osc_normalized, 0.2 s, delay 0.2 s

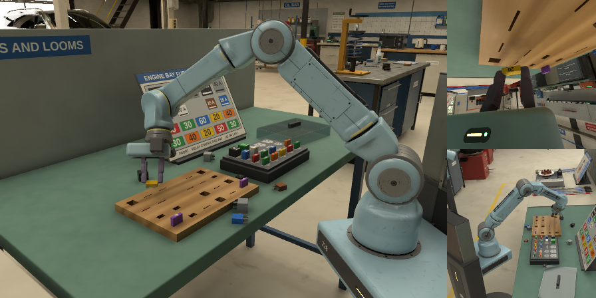R 595 -157 70, 8 52 -85, -99 14 -1, 28. Base. Camera 576 676 429, -16 -93 -33, -99 17 0

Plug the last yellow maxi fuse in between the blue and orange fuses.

[-0.267, -0.138, 0.037, -0.232, 0.118, -0.398, 0.49, 0.000, 0.000, 0.000]
